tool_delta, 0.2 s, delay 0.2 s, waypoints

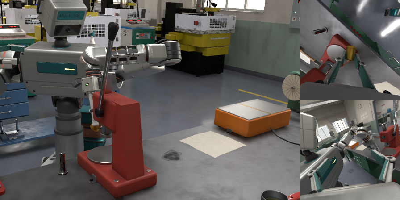R -554 257 1496, 98 10 15, 13 19 -97, 144. L -195 490 1329, 15 93 -35, 47 24 85, 32. Camera 1493, 1 28 96, 100 -3 0

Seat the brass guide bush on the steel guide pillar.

R500500500500500500501 L525453495501478533468
